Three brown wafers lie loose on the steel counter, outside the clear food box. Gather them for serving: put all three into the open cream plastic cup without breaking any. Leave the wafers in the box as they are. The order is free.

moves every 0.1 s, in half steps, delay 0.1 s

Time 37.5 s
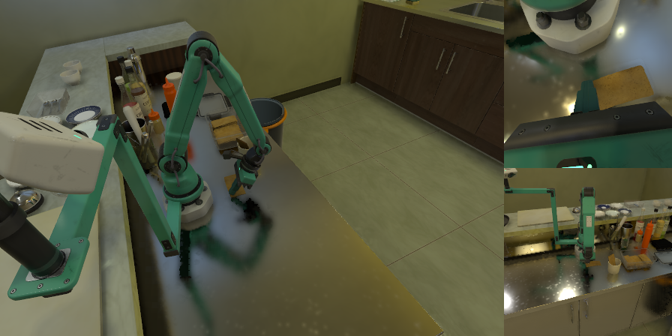C543 R465687418446584490481500598000

hold
R506502502
R512502503
R524502505
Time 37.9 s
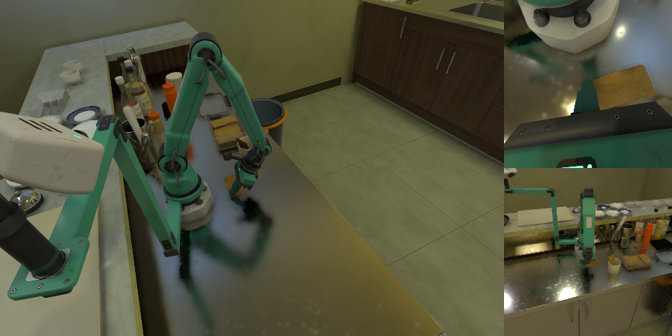C543 R465688419446583490481500598000

R535502505
R546502510
R552502510
R556502512
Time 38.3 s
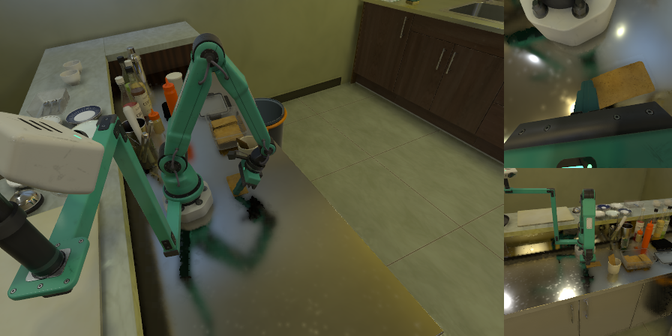C543 R470688420446583490481500598000

R558502510
R558502512501500498500
R558502512
R558502512
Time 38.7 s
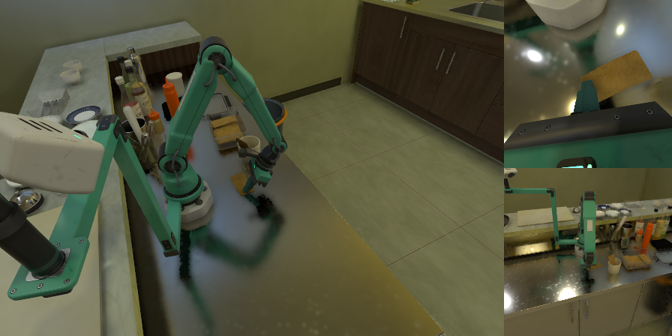C543 R479688421446583490481500598000

R556502512
R552502510
R548502510
R538502509
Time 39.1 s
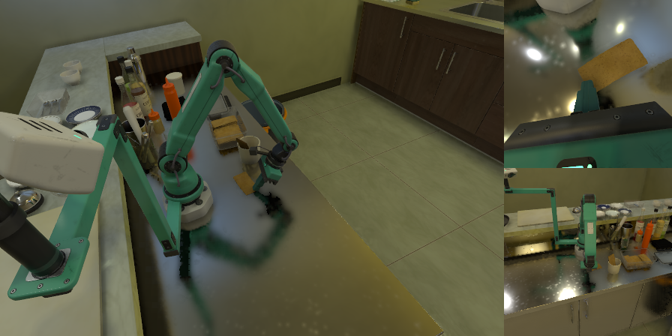C543 R488688423446584489481500598000

R526500506501498498500
R514494503505492498500
R506488500512484496540
R500480500525462491540
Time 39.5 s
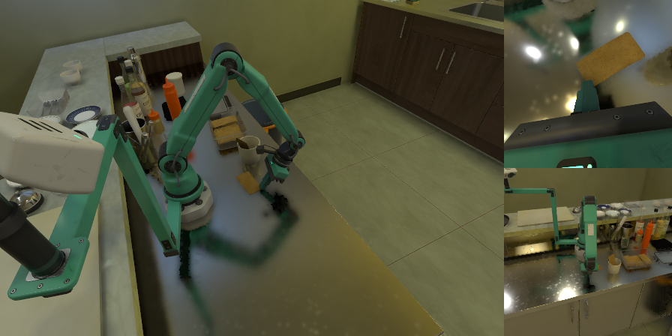C543 R493688424447584490480499598000

R499478502539438483540
R499480504549414479540
R496486505551398475540
R496492505550388473530
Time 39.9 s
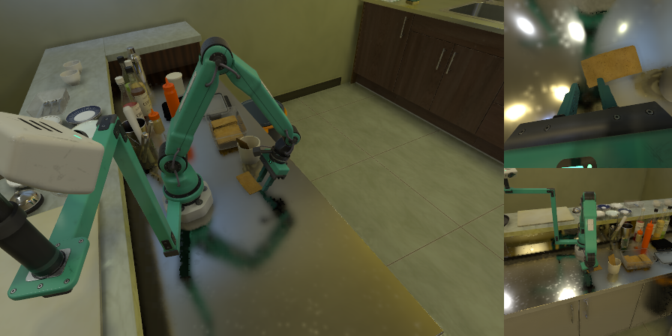C543 R493685425456589491452485586042

R496496505546384471500
R498500506541380469500
R498506506534380468500
R497510507526382467500
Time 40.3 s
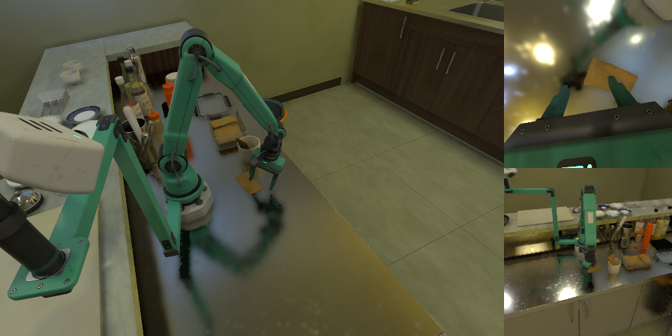C543 R493684425476597495408479534072

R496514505519388469500
R496516505512410475500
R497514503507436481500
R499510502504464491500
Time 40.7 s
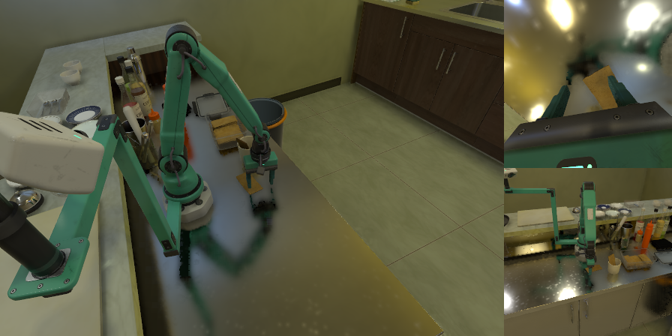C543 R492686426495600499404495471072

hold
R500502500501494498500
R500500500
hold
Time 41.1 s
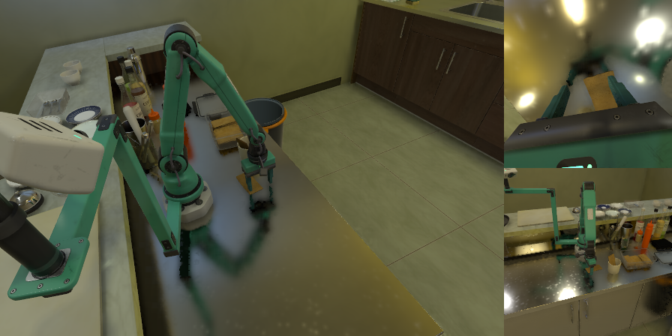C543 R492687427500600500410500456072

hold
R500492500499512504500
R498484499497526507500
R497472497494552515500
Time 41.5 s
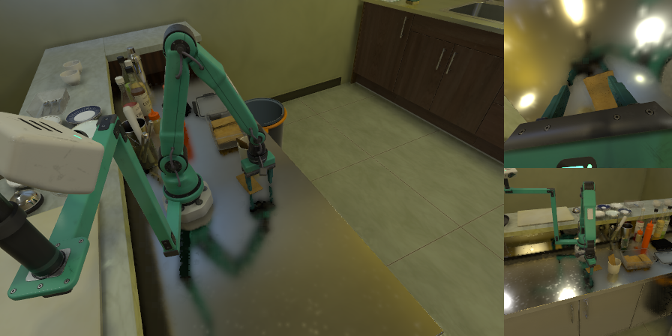C543 R492687426499600500409499459072

R491464494488578523491
R488466493483600527500
R482474491477610532464
R478486489470616531500
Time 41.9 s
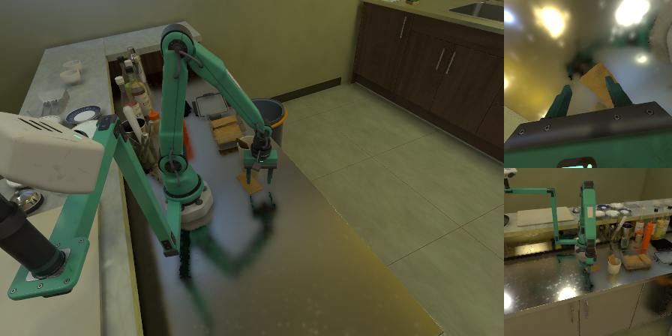C543 R491681426486599497401486502052

R477494488464616531466
R475504488458616530500
R473512487452614528486
R471520486448610527500
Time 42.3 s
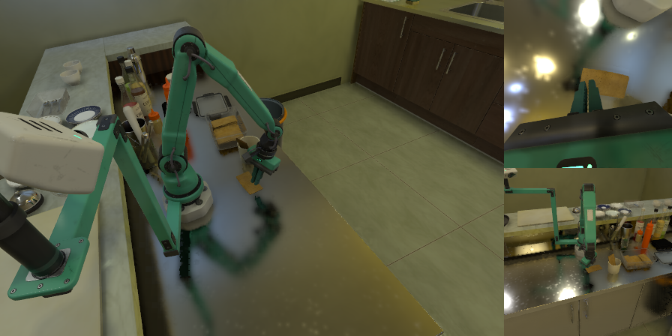C543 R487681424465593493427478565000

R473526487447600524500
R478524489456578519500
R485520494466554514500
R493512497480530507500
